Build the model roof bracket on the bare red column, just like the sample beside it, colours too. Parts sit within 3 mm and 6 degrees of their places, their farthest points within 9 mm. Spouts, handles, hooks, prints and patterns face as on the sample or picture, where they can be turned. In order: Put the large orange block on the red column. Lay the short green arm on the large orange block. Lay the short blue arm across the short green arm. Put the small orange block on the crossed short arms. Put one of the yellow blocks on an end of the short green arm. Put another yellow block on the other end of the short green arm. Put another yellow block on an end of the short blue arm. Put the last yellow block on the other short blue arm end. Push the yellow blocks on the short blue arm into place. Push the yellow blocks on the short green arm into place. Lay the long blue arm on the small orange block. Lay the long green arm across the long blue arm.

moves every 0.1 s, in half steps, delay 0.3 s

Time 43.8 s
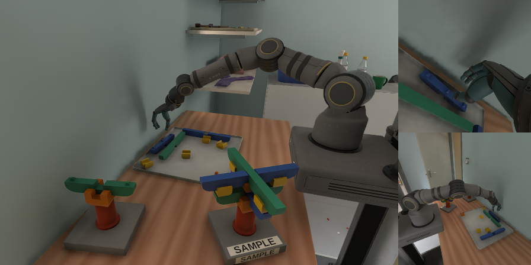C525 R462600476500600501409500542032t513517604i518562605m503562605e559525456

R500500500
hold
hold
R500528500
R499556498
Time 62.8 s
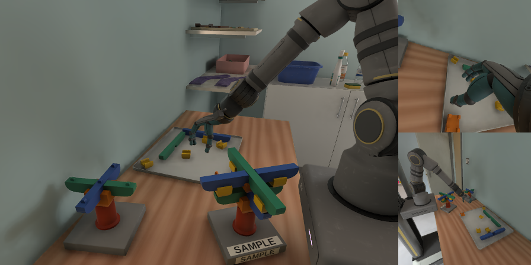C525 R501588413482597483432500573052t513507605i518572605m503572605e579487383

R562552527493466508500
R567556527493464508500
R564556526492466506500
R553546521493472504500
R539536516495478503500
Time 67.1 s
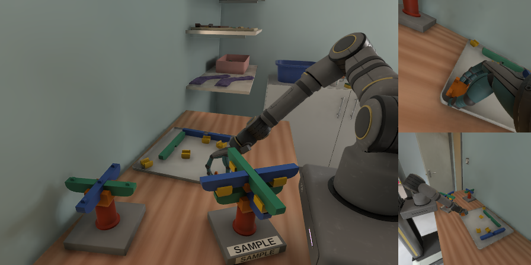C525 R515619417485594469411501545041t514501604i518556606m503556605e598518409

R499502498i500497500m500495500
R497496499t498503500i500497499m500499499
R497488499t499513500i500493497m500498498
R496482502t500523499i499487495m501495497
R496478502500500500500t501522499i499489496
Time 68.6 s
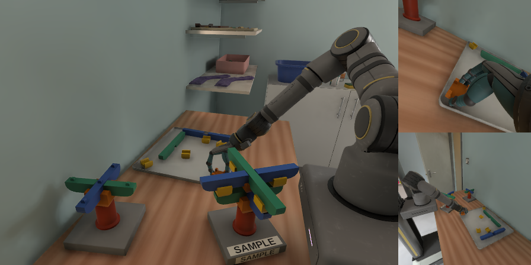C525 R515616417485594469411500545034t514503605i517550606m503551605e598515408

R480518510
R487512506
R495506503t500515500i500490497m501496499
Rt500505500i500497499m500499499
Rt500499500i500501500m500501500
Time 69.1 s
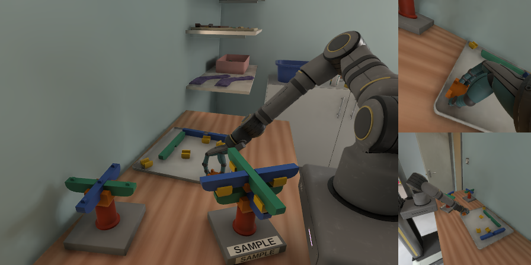C525 R511619419485594469411500545034t514503605i517550606m503551605e594518410

Rt500499500
Rt500498500i500502500m500502500
Rt500498500i500502500m500503500
Rt500495500i500507500m500507500
Rt499494500i500515499m500515500
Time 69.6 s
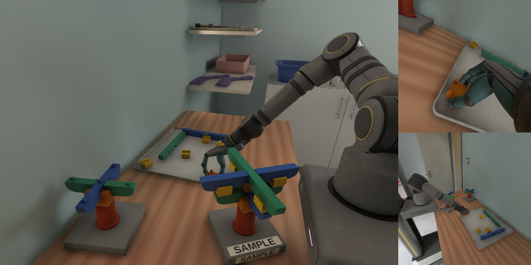C525 R511619419485594469411500545039t514500604i517552606m503552605e594519410

Rt499498500i500518499m500515500
Rt499502500m500513500
Rt499505500
R502500499t500505500
R504500498t500505500
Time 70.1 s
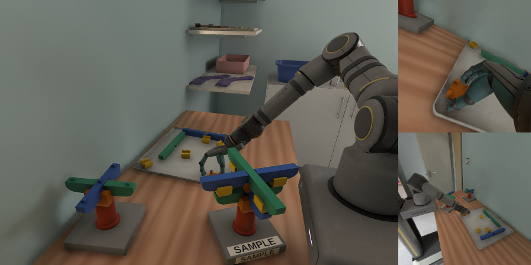C525 R511619419485594469411500545060t513496604i518569605m503569605e594519410

R505500497t500505500
R507500496t500505500
R509500496t500505500
R509500496
R507500496
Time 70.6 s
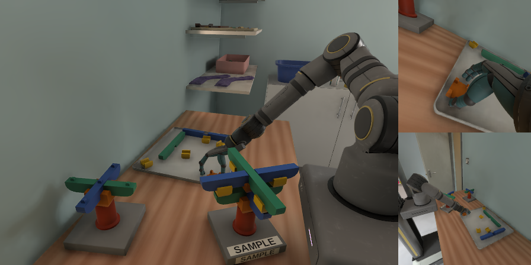C525 R512619419485594469411500545055t513504604i518572605m503572605e595519410

R504502498
R502504499
R500506500
hold
R500502500
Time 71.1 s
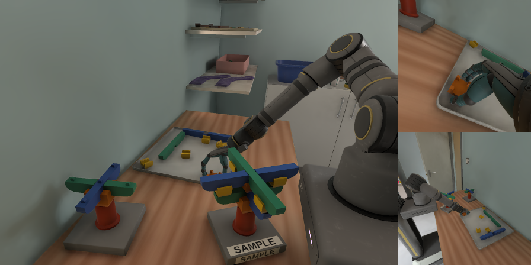C525 R513619418485594469411500545052t513507604i518572605m503572605e596519410

hold
Rm501500500
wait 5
Rm499500500
hold
hold
R500500500500498500500t499505500i500494500m500495500
R501500497
Rt500505500m500495500
Rt500504500i500495500m500495500
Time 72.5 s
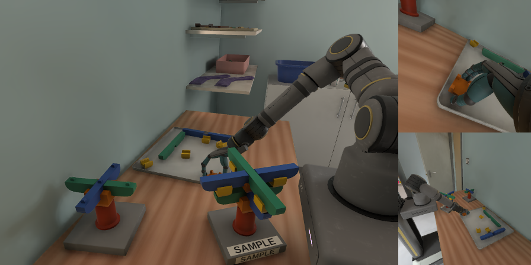C525 R513620418485594469411500545052t513507604i518571605m503572605e597519410

Rt500504500i500495500m500495500
Rt500504500i500495500m500495500
Rt500499500i500501500m500495500
Rt500500499i500501500m499500500
R500500500t501510498i500495499m500498499
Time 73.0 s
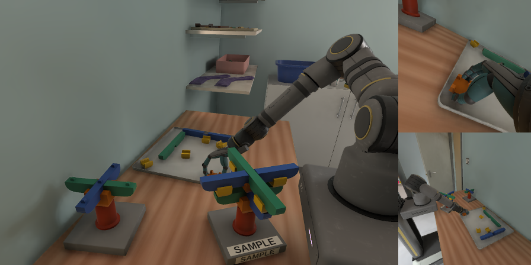C525 R513620417485594469410500544038t513513605i518563605m504564605e597519410

Rt501520497i500488498m500496499
Rt501522495i500486497m501494498
Ri500486497m500492498
Rt501521495i499485497m500491498
Rt502522495i499484497
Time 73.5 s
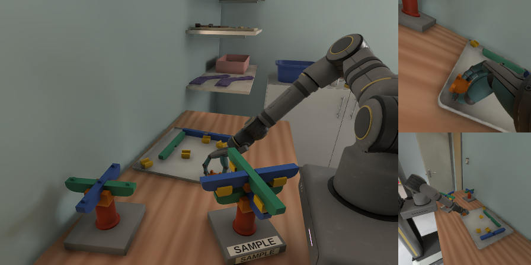C525 R514620417485594469410500544035t513515604i518563605m503563605e597519410

hold
Rt502523494i499484496
Rt502524494
hold
hold
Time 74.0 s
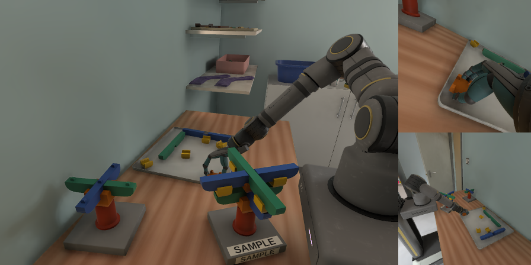C525 R514620417485594469410500544034t513515604i518562605m503562605e597519410

R497466499
R493430495500498500500
R473400482502496499500
R454396465500494500500
R427410447500490500500
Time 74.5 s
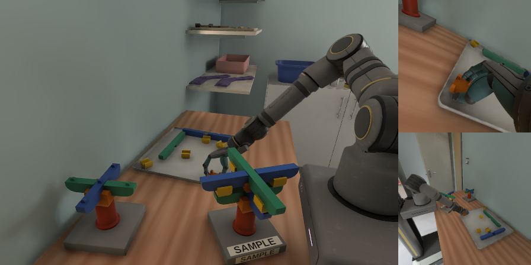C525 R513617418485594469410500544034t512515604i517562605m503562605e597515408

R412426434500488500500
R402440428500488500500
R398448425500488500500
R396452424500488500500
R396454424500488500500
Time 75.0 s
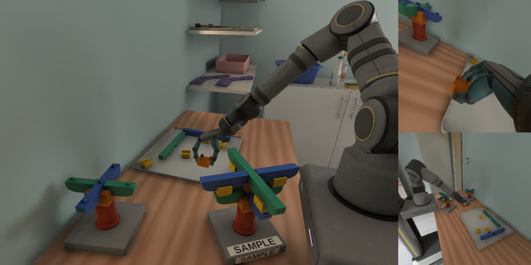C525 R501597408487594469408500539034t512515604i517562605m503562605e584499398

R396454424500488500500
R398452423498488501500
R396452424501486502500
R396454424501488502500
R395458423501488502500
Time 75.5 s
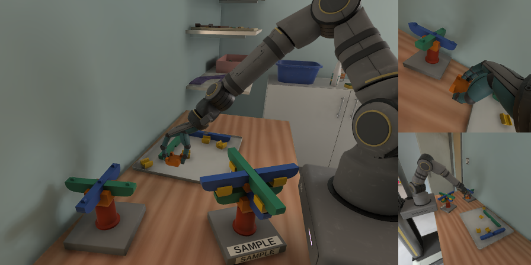C525 R478587392490594468405500530034t512515604i517562605m503562605e566493386

R394462421500488500500
R397468422500486500500
R401476426500488500500
R422496441501490502500
R447512459
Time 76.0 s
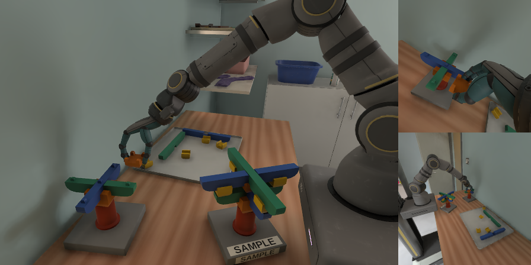C525 R455578375493594467402500521034t512515604i517562605m503562605e550496374

R472516480
hold
hold
hold
hold
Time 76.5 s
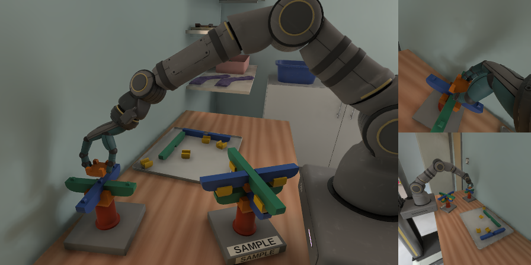C525 R442578364495594467401500515034t512515604i517562605m503562605e541502370

hold
hold
hold
hold
R501498502
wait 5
R501516502497496499500
R501534502
R500542504498494501500
R500536504
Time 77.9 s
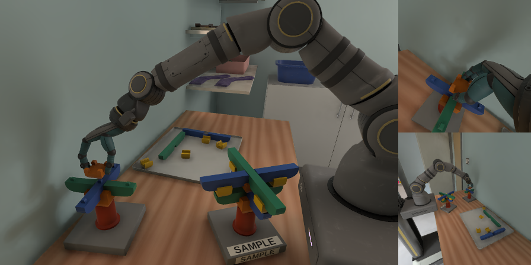C525 R442578364495594467401500515034t512515604i517562605m503562605e541502370

R501522502
hold
Rt500525494i500484496
hold
hold
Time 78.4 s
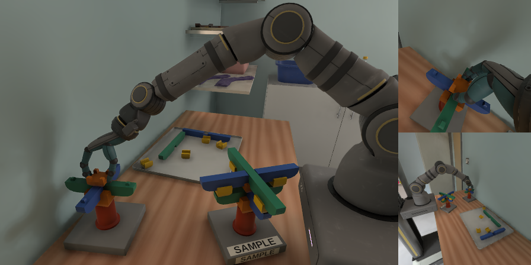C525 R441584365494594466401499512034t513515604i517561605m503562605e539505373

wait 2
R501506502t500513498i500492498m500496499
R501502502t500500499i500499500m500499500
Rt500499500i500501500m500501500
Rt500499500i500502500m500502500
R502502499t500499500i500502500m500503500
R502502499502500499500t500498500i500503500m500504500
Rt500493500i500508500m500510501
R500494500t500494500m500512501
R501466502t500496500m500512501
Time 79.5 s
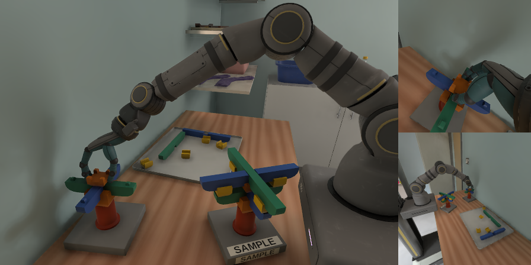C525 R442584365495594466401499512039t513512604i518564605m503563604e540505373

R501436511499502498500t500502500i500499500m500506501
R511434544494510501500m500497500
R519456580487520502500m500494500
R526496612484528503500m500494500
R530526624484530503500
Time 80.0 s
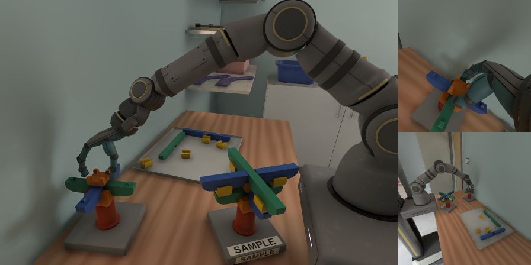C525 R442577366495594467401500513053t513508604i518570605m504576605e542502371

R532546627484530503500e519526562
R531556625482530504500e518536564
R531558625483532506500
R530560624484532508500
R532558623484532508500
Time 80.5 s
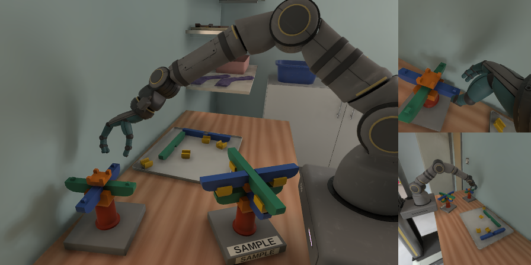C525 R447579389485589458406500533047t513509604i518569605m504569605e547505384

R532558623485530510500
R532558623487530509500
R531560621487530509500
R530560619487532511500
R530556615487530511500
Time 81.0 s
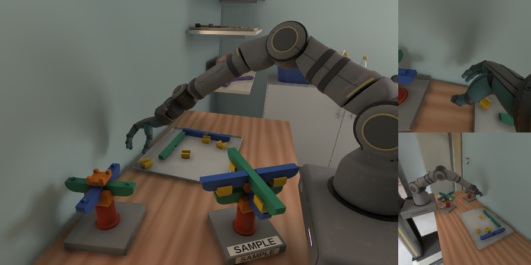C525 R453592416469582452416500554047t513509604i518569605m504569605e553517398

R525548597489526510500
R519536575493520508500
R510522542
R505508520499506503500
hold
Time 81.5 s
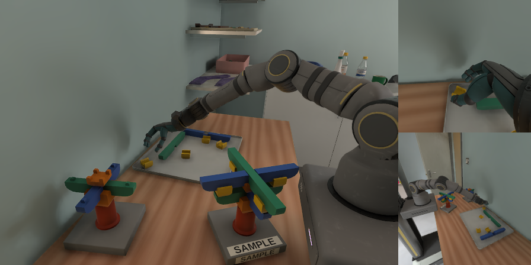C525 R459604441454575453429501571047t513509604i518569605m504569605e556533405

hold
hold
hold
hold
hold
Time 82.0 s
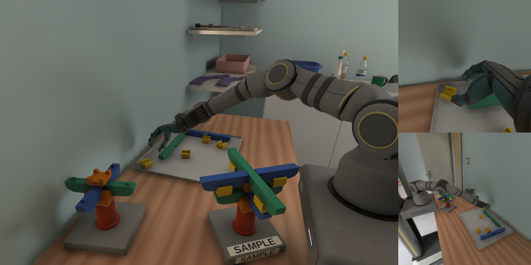C525 R460606444450574454432500573047t513509604i518569605m504569605e556535406

hold
R499500498
hold
hold
R499500498
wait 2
R484518486
R469538473
R461552466
R465552470500502500500t500502500i500497500m500497500
R475546481t500505500i500495500m500495500
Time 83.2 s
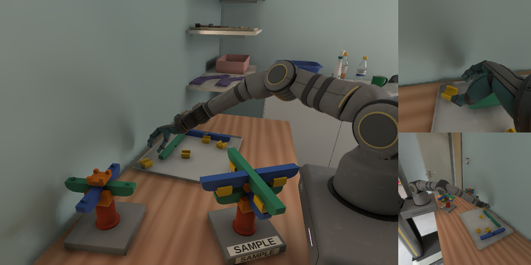C525 R458608442451573454432500573047t513509604i518569605m504569605e555537405

R485538487i500495500m500495500
R493524495t500504500i500495500m500495500
R496512497t500504500i500495500m500495500
Rt500504500i500495500m500495500
R500500500t500504500i500495500m500495500
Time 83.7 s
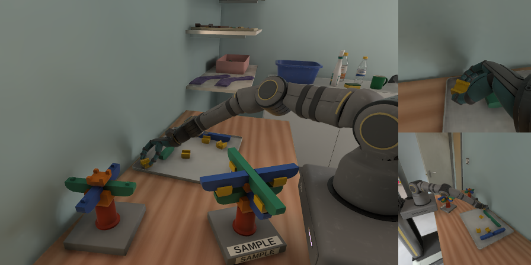C525 R452618438450573454432500574037t513514604i518564605m504564605e550546403

Rt500499500i500494500m500494500
Rt500504499i500497499m500499499
Rt500512498i500495499m500498499
Rt501520495i500492497m500497498
Rt501519496i500490497m500495498
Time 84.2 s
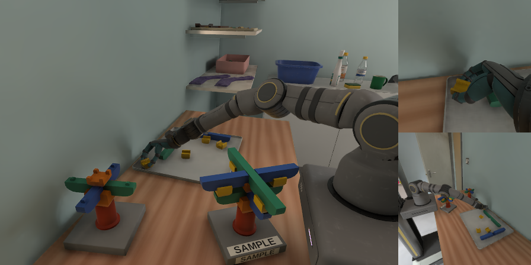C525 R452618438450573454432500574031t513514605i518558606m504558606e550546402

Rt502519496i499488497m500493498
Rt502518496
R499494498
R497466495500502500500
R495434485500506500500
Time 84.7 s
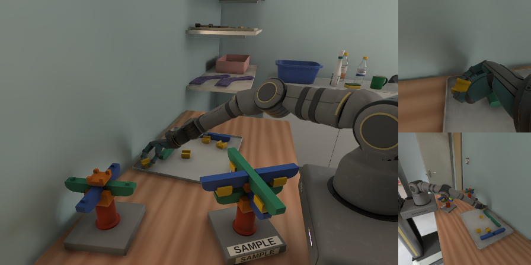C525 R452618438450573454433500574028t513518604i517559605m503559605e550546402

R484412459500514500500
R475412427500524500500
R466416403500532500500
R465420392499534498500
R464422391499536498500
